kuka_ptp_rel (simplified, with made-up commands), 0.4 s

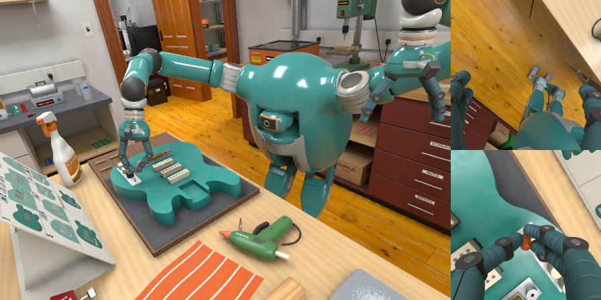R joints 125 78 -94 101 -84 69 -85, 585 -250 977, 32 6 -95, 67 -72 19, 3, tips 0 -12 145, 12 5 146, -12 12 147. L joints 84 124 -25 119 -48 109 -23, 287 380 1133, 0 1 -100, 50 -87 -1, 126, tips 0 75 145, 12 -74 147, -12 -74 147. Torso joints 409. Base. Camera 959 438 1397, -67 -57 -48, -60 79 -11

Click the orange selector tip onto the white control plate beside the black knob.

R: PTP_REL {A1 0.95, A2 -7.17, A3 -1.33, A4 -11.70, A5 7.50, A6 9.70, A7 -16.66}
R: GRIP(0.0)
L: PTP_REL {A1 0.03, A2 0.00, A3 0.05, A4 -0.04, A5 0.02, A6 0.05, A7 0.00}
